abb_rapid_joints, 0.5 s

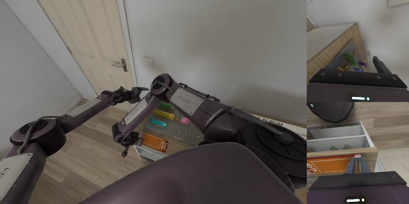R joints 78 -2 -128 87 -65 -22 49, 384 -39 24, 20 -22 -95, 72 69 0, 19. L joints 72 2 -102 51 -16 16 -26, 622 -195 184, 23 -80 -55, 5 -56 83, 96. Torso joints 900. Base. Head -26 52. Camera 126 -33 754, 56 -27 -79, -44 -90 0
T_ROB_R: MoveAbsJ [77.6,-1.6,-128.1,86.9,-65.2,-22.3,49.4], vmax, fine, tool0;
T_ROB_R: g_MoveTo 19.0;
T_ROB_L: MoveAbsJ [71.9,2.1,-102.1,50.9,-16.5,16.1,-25.6], vmax, fine, tool0;
T_ROB_L: g_MoveTo 95.6;
Set_torso [899.6];
Set_base [0.0,0.0,0.0];
Set_head [-25.8,51.5];

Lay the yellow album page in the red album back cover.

T_ROB_R: MoveAbsJ [79.0,-1.5,-127.8,88.4,-65.9,-21.6,50.3], vmax, fine, tool0;
T_ROB_R: g_MoveTo 32.0;
T_ROB_L: MoveAbsJ [71.9,2.2,-102.1,51.0,-16.5,16.1,-25.6], vmax, fine, tool0;
